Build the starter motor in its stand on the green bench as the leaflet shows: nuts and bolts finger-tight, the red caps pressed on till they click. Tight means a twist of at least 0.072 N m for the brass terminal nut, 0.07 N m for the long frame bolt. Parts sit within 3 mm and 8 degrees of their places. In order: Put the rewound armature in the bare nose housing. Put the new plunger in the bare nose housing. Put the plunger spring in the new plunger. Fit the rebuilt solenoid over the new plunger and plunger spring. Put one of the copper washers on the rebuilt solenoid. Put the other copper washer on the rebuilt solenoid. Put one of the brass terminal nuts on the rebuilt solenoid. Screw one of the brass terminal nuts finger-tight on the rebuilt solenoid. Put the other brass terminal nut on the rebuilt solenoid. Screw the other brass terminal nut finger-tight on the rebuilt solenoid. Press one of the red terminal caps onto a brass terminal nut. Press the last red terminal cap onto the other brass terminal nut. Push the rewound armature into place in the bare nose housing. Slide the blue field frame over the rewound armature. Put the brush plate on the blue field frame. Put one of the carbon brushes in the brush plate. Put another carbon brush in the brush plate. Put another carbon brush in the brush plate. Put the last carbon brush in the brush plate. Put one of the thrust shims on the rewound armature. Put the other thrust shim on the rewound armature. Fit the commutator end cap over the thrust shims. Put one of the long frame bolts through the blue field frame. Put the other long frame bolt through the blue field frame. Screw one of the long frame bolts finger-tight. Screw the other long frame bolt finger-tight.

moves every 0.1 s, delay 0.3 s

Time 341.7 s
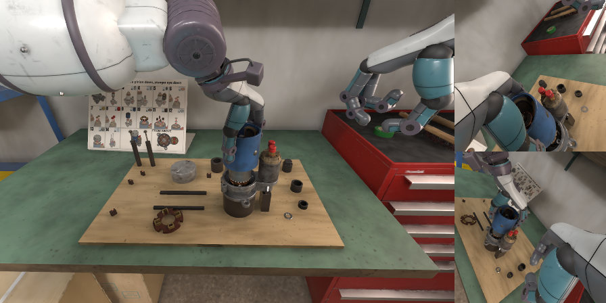C531 R558535326500600500449500586007t524539634i526578636m509554593e659503232 L506558350498600501442499419077t522491653i530394655m505393655e378507303

L500497500
L500502500e501499500
L500509500e501502501
L500513499e500506502
L500514499e500506502
L500512499e500506502
L500511499e501505502
L500508499e500503501
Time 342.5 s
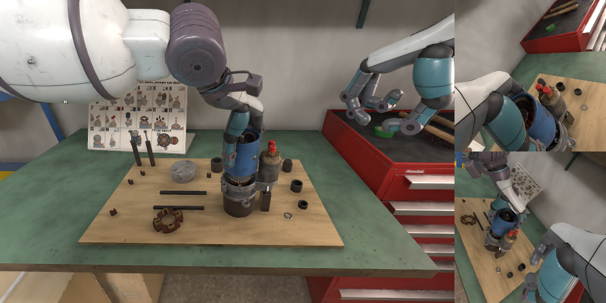C531 R558535326500600500449500586007t524539634i526578636m509554593e659503232 L506563350498600501442499419077t522491653i530394655m505393655e378509304

L500504499e501502501
Le500500500
hold
L500497499
hold
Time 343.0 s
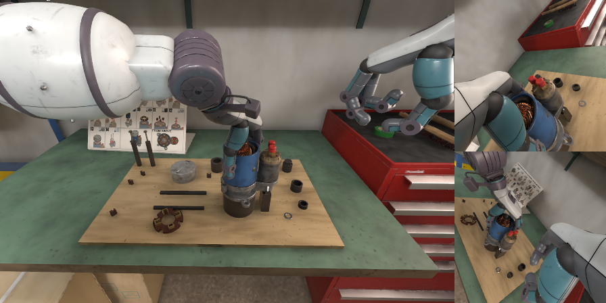C531 R558535326500600500449500586007t524539634i526578636m509554593e659503232 L506570350498600501442499419077t521491653i530394655m505393655e378511305

L500501499t500471497i499519498m501511498
Lt500490500i500507500m500504500
Lt500501500i500499500m500499500
hold
Li500499500m500499500
Lt501500500
Lt500502500i500498500m500497500
Lt500507500i500494500m501494500
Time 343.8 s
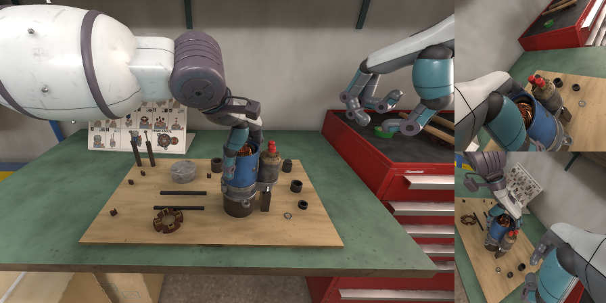C531 R558535327500600500449500586007t524539634i526578636m509554593e659503233 L506570350498600501442500418082t521493653i530391655m505391655e378512305

Lt500509500i500489500m501489500
Lt500508500i500492500m501492500
Lt500504500i500497500m500497500
Lt500501500
L500498500t500499500
L500492501
L500484501
L500472500e500485495
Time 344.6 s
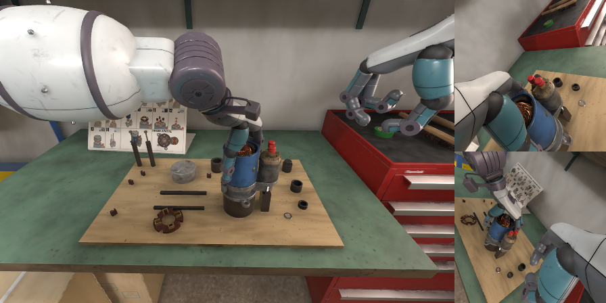C531 R558535327500600500449500586007t524539634i526578636m509554593e659503233 L506570350498600501442500419101t521503653i530381655m506381655e378512305

L500463500e503480494
L500459499e502479493
L500464500
L500477500
L500492500
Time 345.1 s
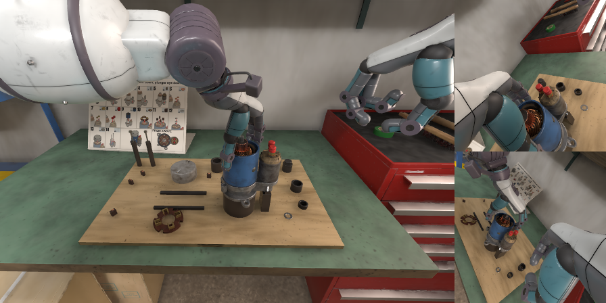C531 R558535326500600500449500586007t524539634i526578636m509554593e659503233 L506557350498600501442500419100t521502653i530381655m506381655e378504303

hold
hold
hold
Lt500501500i498499500m500508499
Lt500505500i496495500m500534489
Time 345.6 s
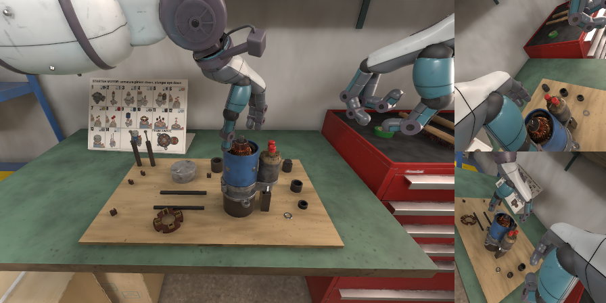C531 R558535326500600500449500586007t524539634i526578636m509554593e659503232 L506549350498600501442499419100t521502653i530381655m506381655e379502302

Lt500509499i493491499m501552468
Lt501510498i494491498m502548450
Lm503529453
Lt500504499i498499499
Lm501503489
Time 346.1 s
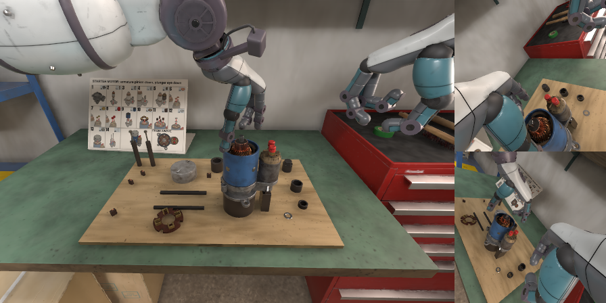C531 R558535326500600500449500586007t524539634i526578636m509554593e659503233 L506549350498600501442499419087t521510653i523372653m507435622e379502302

Lm500501496
hold
hold
hold
hold
hold
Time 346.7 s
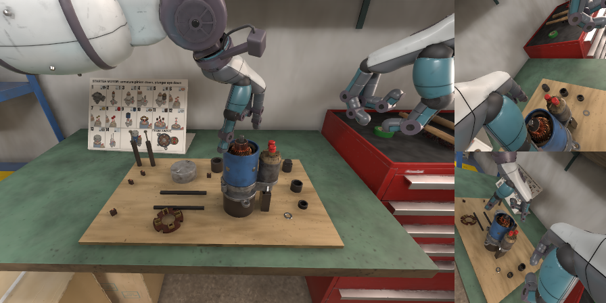C531 R558535326500600500449500586007t524539634i526578636m509554593e659503233 L506549350498600501442499419083t521514652i522376654m508446593e379502302

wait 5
L497489499500501500500t500492502i500502500
L493479498500502500500t500488502i500506500
L483477495500503499500t500486501i500508499
L472485492500504499500t500488500i500508499e476503482
L461498489500506500500t500490500i500508500e464512476
L454509487499508500500t500495500i500505500e459519472
L451519487499509500500t500495500i500505500e456527469
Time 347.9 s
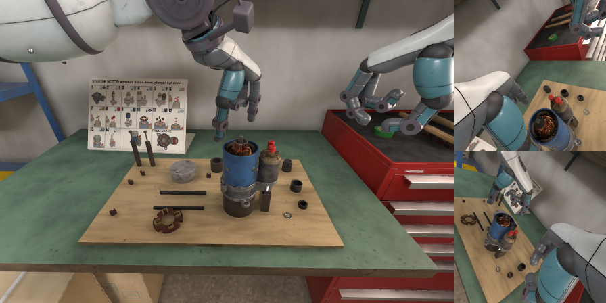C531 R558535326500600500449500586007t524539634i526578636m509554593e659503233 L500542348498600501439500421062t522499653i522386655m508446593e372502297

L452523487499509500500t500496500i500504500e459529468
L456529488499510500500t500496500e462531468
L460533488499510500500t500494500i500506500m500500499e466530468
L464539490499510500500t499500500i499500500m500500499e470531470
L468543491498509500500t500497500i500502500e476527473
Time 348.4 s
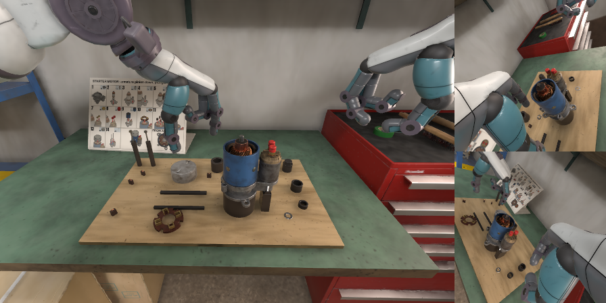C531 R559535326500600500449500586007t524539634i526578636m509554593e660504232 L477551342499600502427500431051t522491653i522394655m508446593e352515282

L475547493498509500500t500501500i500498500m500500501
L481550495499509500500
L487551497499508500500
L491551498499507500500e494519493
L496543499500505500500
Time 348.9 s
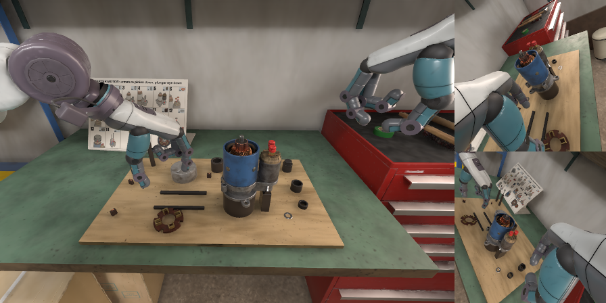C531 R559535326500600500449500586007t524539634i526578636m509554593e660503233 L462573338500600501417500445048t521489653i522395655m508446593e340529269

L499533500
L500518499500501500500
hold
L500500500
hold
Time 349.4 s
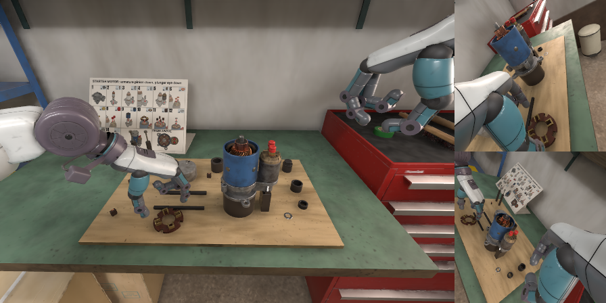C531 R558535326500600500449500586007t524539634i526578636m509554593e659503232 L459592337500600500413500451048t521489653i522395655m508446593e338537267

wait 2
L500508500
L501517500
L500520499
L500517500
L500513500
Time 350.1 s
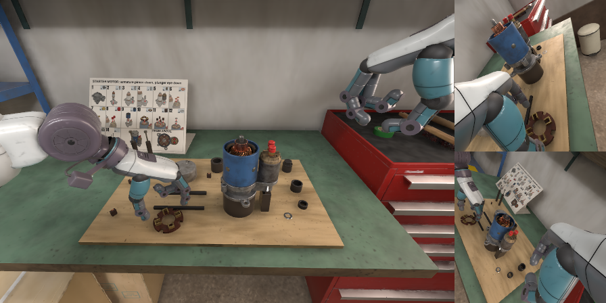C531 R558535327500600500449500586007t524539634i526578636m509554593e659503233 L459596337500600500413500451048t521489653i522395655m508446593e338538268

L500509500
L500504500e500498500
hold
hold
hold
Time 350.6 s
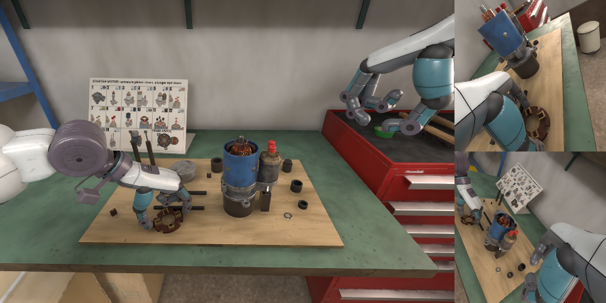C531 R558535327500600500449500586007t524539634i526578636m509554593e659503233 L459602337500600500413500451048t521489653i522395655m508446593e338540268

Lt500498500i500501500
Lt500495500i500504500
hold
Lt500495500i500504500
Lt500498500i500502500m500500499
Lt500495500i500505500m500500497
Lm500501496
Lt500494500i500506500m500500496
Li501506500m500500497
Lm500499497
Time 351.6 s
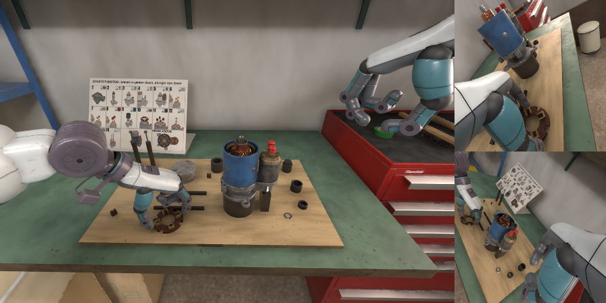C531 R558535327500600500449500586007t524539634i526578636m509554593e659503233 L459602337500600500413500451043t521485653i521398655m508446591e338539268

Lt501494499
L500500500t500494499
L500495500i500506499
L500488500
L501476500500499499500t500493500i500507500
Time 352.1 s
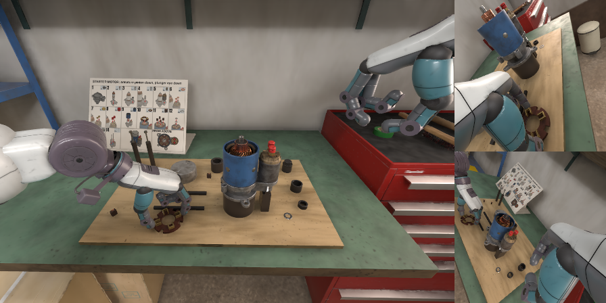C531 R558535327500600500449500586007t524539634i526578636m509554593e659503233 L459601337500600500413500451041t522483653i522399655m508445587e338539268

L501464501500498499500t501492500i501508500m500500499
L503454501500497500500t501491500i501509500m500500498e502483502
L505449502500496501500t500490499i501510499m500500497e505479505
L509448503500496501500t500489499i501511499m500500497e507478509
L512449504499496500500t500488499i501512499e511478513
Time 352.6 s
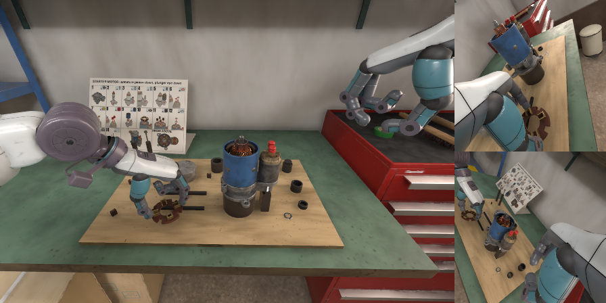C531 R559536327500600500449500586007t524539634i526578636m509554593e660504233 L460588338501600500414501449039t521483653i521400655m509445586e338536267

L517450505500496500500t501487499i502513499m500500498e513477516
L522453506500495500500t501485498i502514498m500500498e517475520
L528456508500495500500e522474525
L533460510500495500500t501484498i501515498m500499498e526474528
L538466512500495500500e531474531
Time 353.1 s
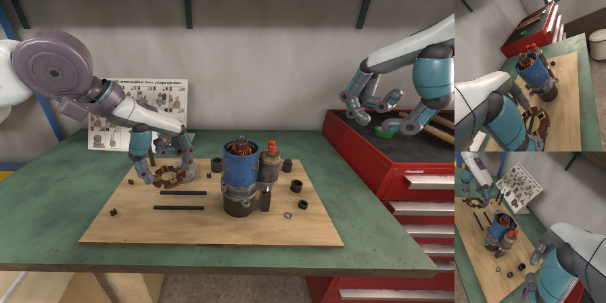C531 R558535327500600500449500586007t524539634i526578636m509554593e659503233 L467562339500600500418500443039t521482653i522401655m509445582e344523274

L542471513500495500500e535474532
L545476514500496500500e538474532
L547480514500496500500e539477531
L546486513501496500500e539480528
L542494512501497500500e535485524
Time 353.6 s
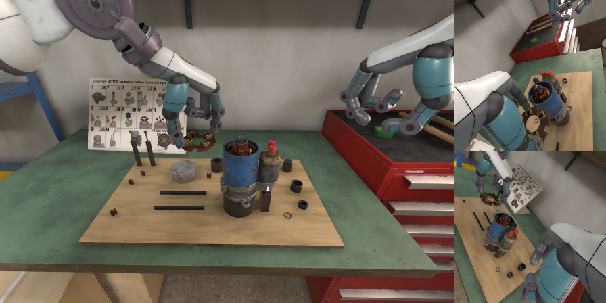C531 R558535326500600500449500586007t524539634i526578636m509554593e659503233 L486545345500600499423499436039t521482653i521401654m509444580e360510289

L530506509501498500500
L518516506501498499500
L507521503
L501519501
L499511500
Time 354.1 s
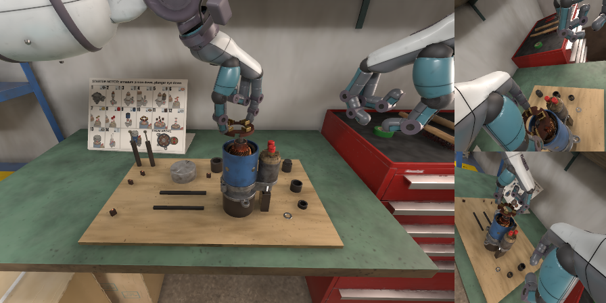C531 R558535326500600500449500586007t524539634i526578636m509554593e659503233 L504544350499600499427499432039t521482653i521401654m509444580e375504301

L500505499
hold
hold
L501500500
L502500500
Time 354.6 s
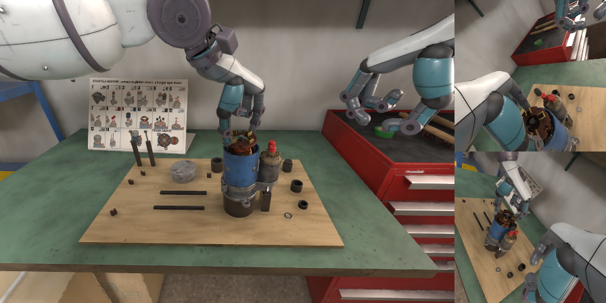C531 R558535326500600500449500586007t524539634i526578636m509554593e659503233 L505550351500600500427500432039t521482653i521401654m509444580e375507301

hold
hold
hold
hold
L500501500
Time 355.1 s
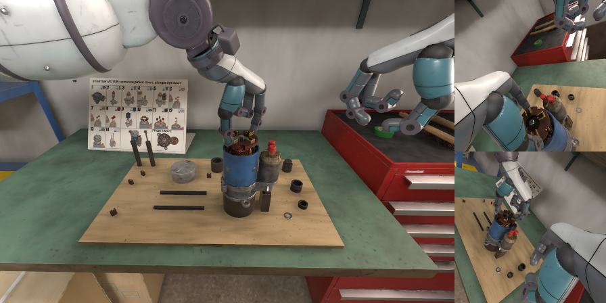C531 R558535326500600500449500586007t524539634i526578636m509554593e659503233 L506550351500600500427500432039t521482653i521401654m509444580e375507302

L500503500
L500505500
L500506500
L500506500e499499499
hold
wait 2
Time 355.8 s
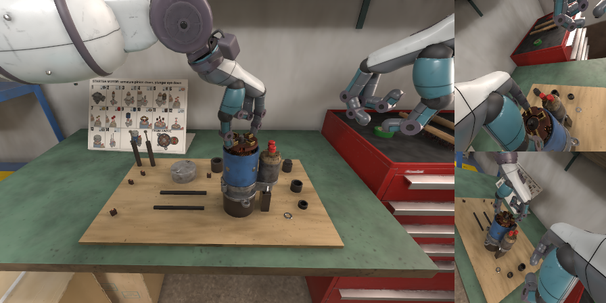C531 R558535326500600500449500586007t524539634i526578636m509554593e659503233 L506552351500600500427500432039t521482653i521401654m509444580e375508302

hold
hold
hold
L500501500
hold
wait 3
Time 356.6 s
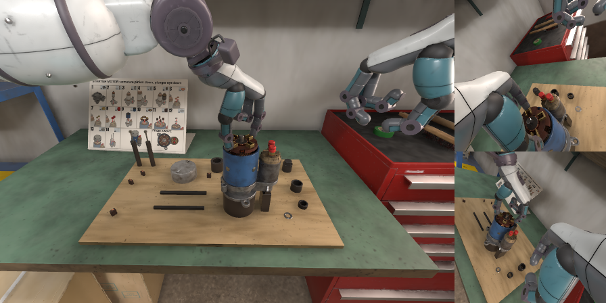C531 R558535326500600500449500586007t524539634i526578636m509554593e659503233 L506552351500600500427500431039t521482653i521401654m509444580e375507302

L500501500
L500503500
L500505500
L500505500
L500505500
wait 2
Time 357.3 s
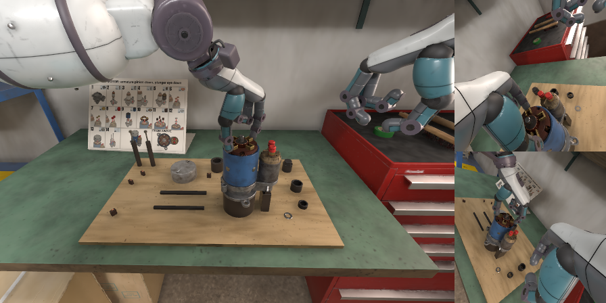C531 R558535326500600500449500586007t524539634i526578636m509554593e659503233 L506554351500600500427500431039t521482653i521401654m509444580e375508302

L500501500
hold
hold
L500500500
hold
L499500500
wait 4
L500499500
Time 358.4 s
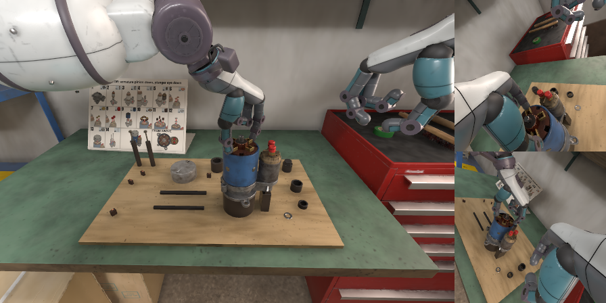C531 R558535326500600500449500586007t524539634i526578636m509554593e659503233 L506555351500600500427500432039t521482653i521401654m509444580e375509302

L500499499
hold
L499500499
L499501500
L500501500
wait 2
Lt500492499i501508500m500500499
Lt500501500i501500500m500500499
Li500499500m500500501
Lt500501500m500500501
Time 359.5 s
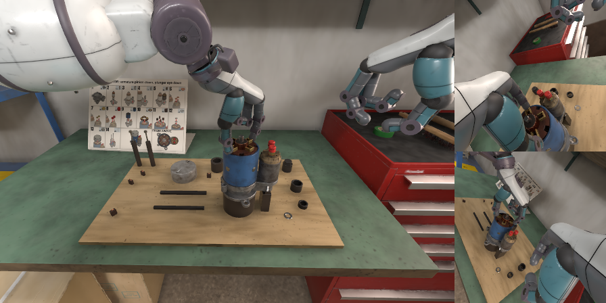C531 R558535326500600500449500586007t524539634i526578636m509554593e659503233 L506555350500600500427500432039t521482653i521401654m509444580e375509302

Li499500500
Lt500501500i500499500
Lt500504500i500497500
Li500497500
hold
Li501500500m500501505
L500497500m500500507
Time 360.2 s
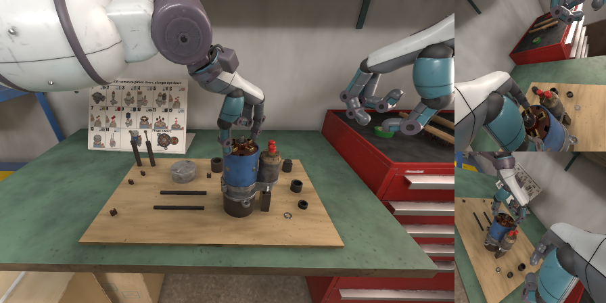C531 R558535326500600500449500586007t524539634i526578636m509554593e659503233 L505555350500600500427500432046t521487653i521396654m509444580e375509302

L500491501m500500507
L500483501i500501500m500500507
L499477500m500501506e502489497
L500479500e501490497
L500488500e501493498
hold
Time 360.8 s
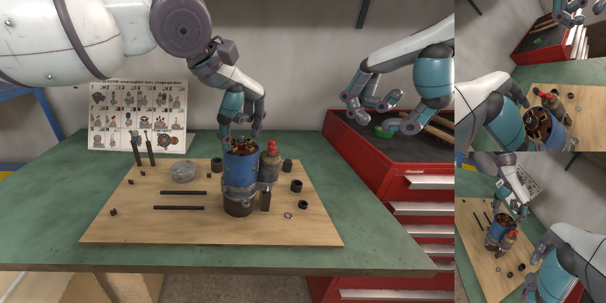C531 R558535326500600500449500586007t524539634i526578636m509554593e659503232 L505550351500600500427500432046t521487653i522397654m509445590e375506301

L500500500
hold
R501503505500498500500 L495499501t500496500i500504500
R502508514500494500500 L484499504500498500500t500493500i500507500
R502513524500490500500 L471504508500496500500t500490500i500510500
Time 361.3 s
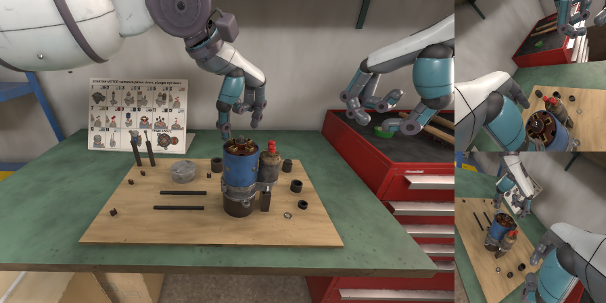C531 R558535326500600500449500586007t524539634i526578636m509554593e659503232 L505546351500600500427500431046t521487653i521397654m509446592e376505301

R502517531500486499500 L459513512500494500500t500489500i500511500e472513482
R501518532500483499500 L452522514500493500500t500490500i501511500e467517478
R502518531500482500500 L449525514500492500500t500490500i501511500e467518476
R503516529500482500500 L450526513500491500500t500491500i501511500e470517476
R503515528500482500500 L451526512500490500500t500490500i500504500
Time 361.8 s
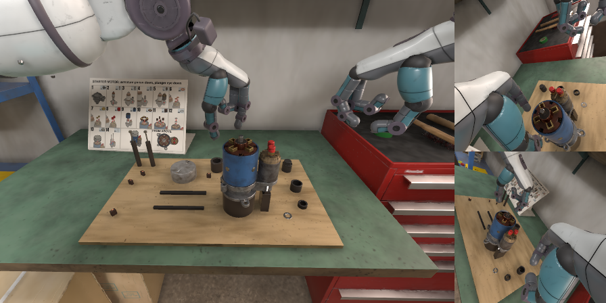C531 R559541337501600500435501576007t524539634i526578636m509554593e657503240 L493549354500600500431500427028t521476653i522409655m509446592e365510294

R503515528500482500500 L451526513500490500500t500496500i500504500
R502516529500482500500 L450526514500490500500t500496500
R502517530500482500500e489508531 L451526514500490501500t500499499e478515476
R503518531500482500500 L451526514500489501500t501493498i501507498m500500498e481511477
R504518530500484500500 L451526514500490501500t500499500i500501500m500500501
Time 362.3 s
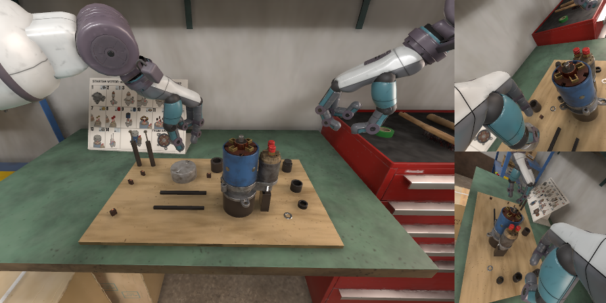C531 R561549351501600500414501552007t524539634i526578636m509554593e653504254 L467562361501600500444500417011t521464653i523420655m509446592e350520282

R503515528500487500500 L451526513500490500500t500495499i500504499m500500499
R501511520500492500500 L450525513500490500500t500492498i501507498m500500496
R500505510 L450525513500491500500t500502501i500498501m500500501e486513479
L453526512500492501500e488510481
L456526511501493501500m500500503e490509483
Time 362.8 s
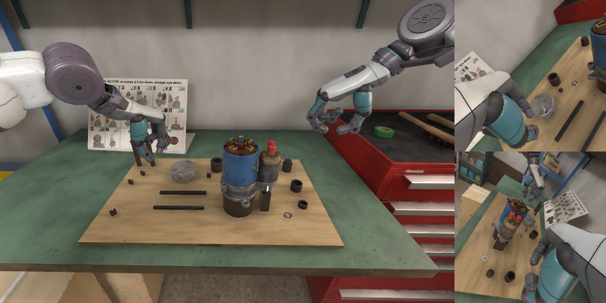C531 R562557366500600499403500526007t524539634i526578636m509554593e646508268 L442575368501600500460500408003t522459652i524425654m509446592e341528270

L466527509501494501500e492510487
L477527506
L490521503500498500500
L497510501
hold
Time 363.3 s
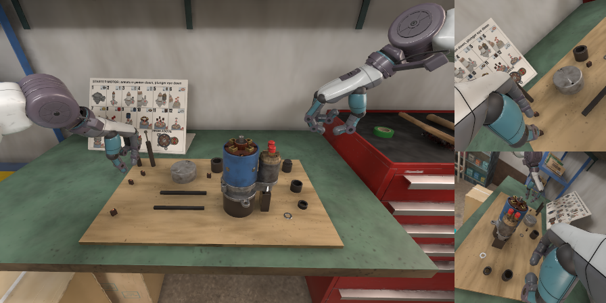C531 R562558368500600500403500525007t524539634i526578636m509554593e646508269 L421589374500600500472500404007t521462654i524422655m509446593e336533263

hold
hold
hold
L501509501
L501516501
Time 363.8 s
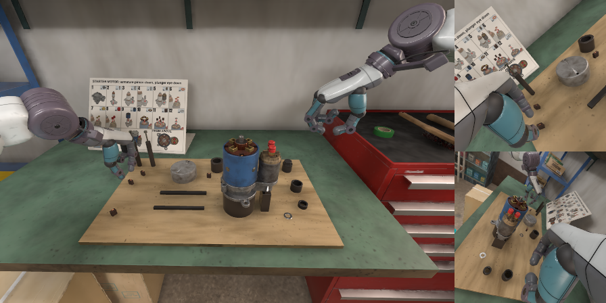C531 R562558367500600500403500525007t524539634i526578636m509554593e646508269 L419593375500600500473500404007t521462654i524422655m509446593e336534262

L501520500
L500516500
L500512500
L500508500
hold
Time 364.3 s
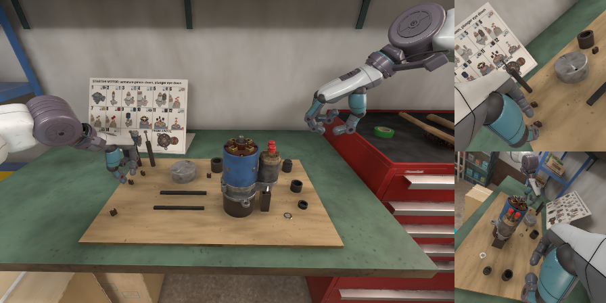C531 R562558367500600500403500525007t524539634i526578636m509554593e646508269 L420599375500600500473500404007t521462654i524422655m509446593e336536263

L500502500
hold
L500500500
Lt500497500i500502500
Lt500493500i500506500
hold
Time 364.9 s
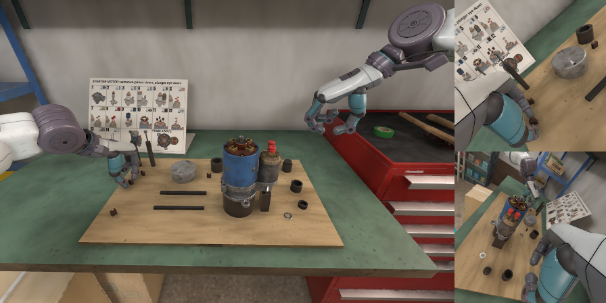C531 R562558367500600500403500525007t524539634i526578636m509554593e646508269 L420602375500600500473500404007t521462654i524422655m509446593e336537263

Lt500494500i501507500
Lt500495500i501506500
Lt500495500i501507500
Lt500497498i501504498
Lt501495497i501506497m500500496
hold
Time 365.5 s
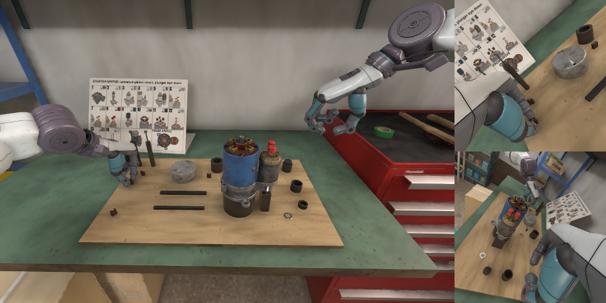C531 R562558367500600500403500525007t524539634i526578636m509554593e646508269 L420601375500600500473500404000t521454654i524429656m509446593e336537263

Li501504498m500500496
Lt500495499m500500496
hold
Li500505499m500500496
L500499500
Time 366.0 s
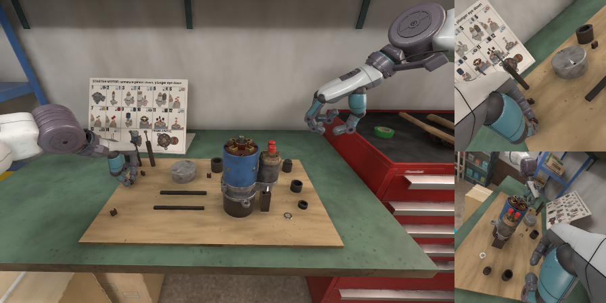C531 R562558367500600500403500525007t524539634i526578636m509554593e646508269 L420602375500600500473500404000t522454653i525430655m509446588e336537263

L500493500
L502485499500499500500
L511476497500496500500e502490504
L522471495501493500500e507486510
L534468493501490500500
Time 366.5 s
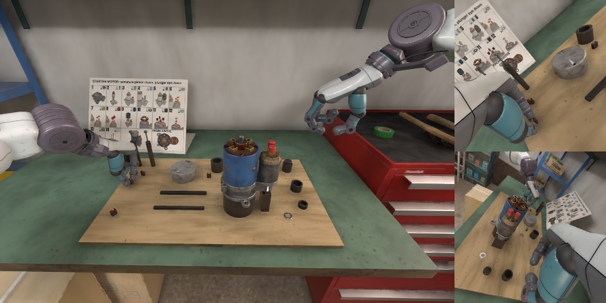C531 R562558367500600500403500525007t524539634i526578636m509554593e646508269 L420600375500600500473500404000t521454653i524430655m509446584e336536263

L541469491501487500500
L545470491501485500500
L546471491500484500500e525477534
L546471490500483500500
L547471490501482501500
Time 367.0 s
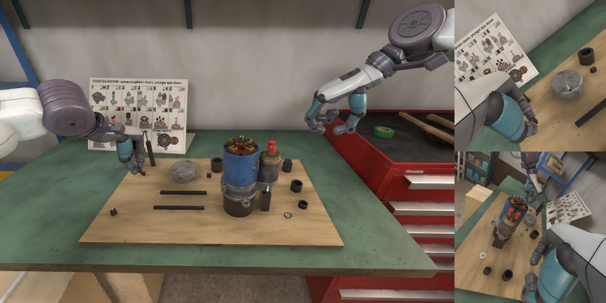C531 R562558367500600500403500525007t524539634i526578636m509554593e646508269 L434585371501600502489502401000t521454653i524430655m509446584e342529272

L547471490501481501500
L546471490501481501500t502496499m500500499e543469539
L545472490501481501500e547467537
L546472490501481501500e551468536
L546472490500481501500e554471534
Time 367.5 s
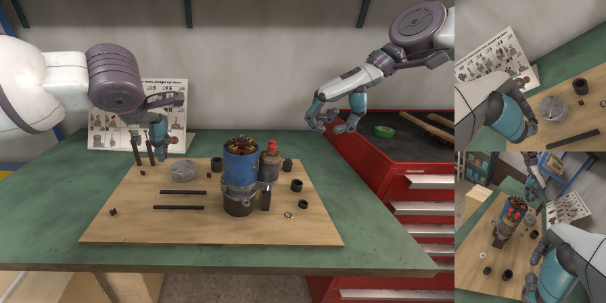C531 R562557367500600500403500525007t524539634i526578636m509554593e646507269 L457570366500600503521503402000t521454653i524430655m509446584e359516290

L547471491500481501500e558470531
L547471490500482501500e561472528
L548470490500482501500e563463520
L547471490500483501500e564457512
L547473490500485502500e563461508
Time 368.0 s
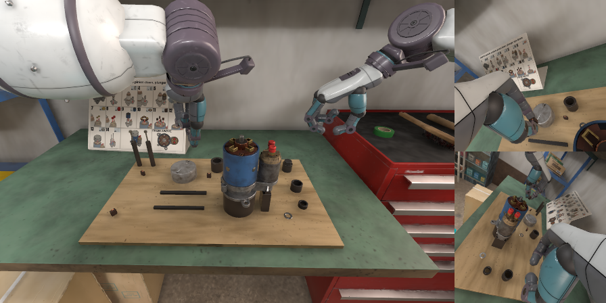C531 R562558367500600500403500525007t524539634i526578636m509554593e646508269 L480556361498600505552505415000t522454653i524430655m509446583e386501306

L545479490500487502500e559463502
L540489492500489501500e553471500
L529503495500492500500e537486502
L516516497500495500500
L506522499
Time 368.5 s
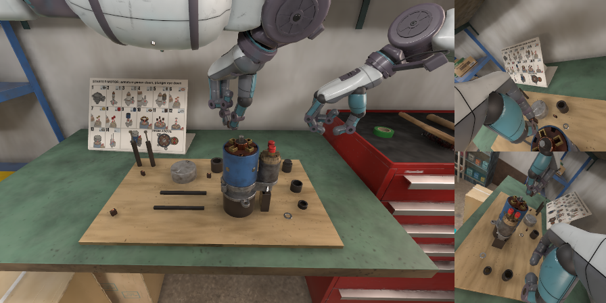C531 R562558367500600500403500525007t524539634i526578636m509554593e645508269 L503543356495600505573507432000t522454653i524430655m509446583e416483310

L501520500
L500513500
hold
hold
hold
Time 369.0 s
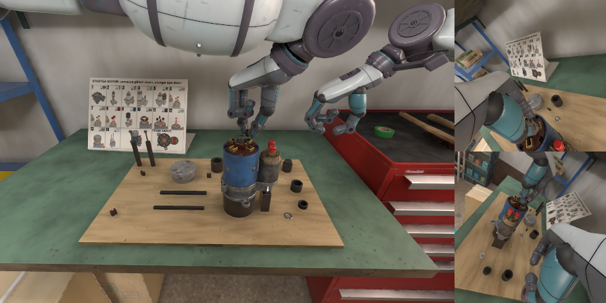C531 R562558367500600500403500525007t524539634i526578636m509554593e646508269 L509551355494600505577507436000t522454653i524430655m509446583e422485312

L499499500499500501500
L499499499498500502500
L499500499498500503500e506493497
L499500499498500503500e506489495
L500499499e504491496
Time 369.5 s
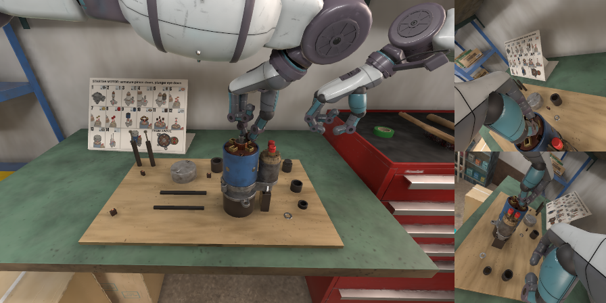C531 R562558367500600500403500525007t524539634i526578636m509554593e646508269 L509551354494600504577508436000t522454653i524430655m509446583e423485313

hold
hold
hold
hold
hold
